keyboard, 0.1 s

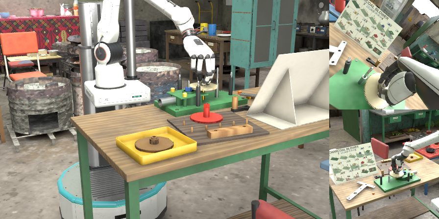R 164 353 1572, 0 100 -1, 49 -1 -87, 14, tips 22 47 176, 35 81 178, 9 82 177, -14 61 80, -31 59 72. Base. Camera 440, 0 29 96, 100 1 0

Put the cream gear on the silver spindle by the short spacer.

> f2 x14
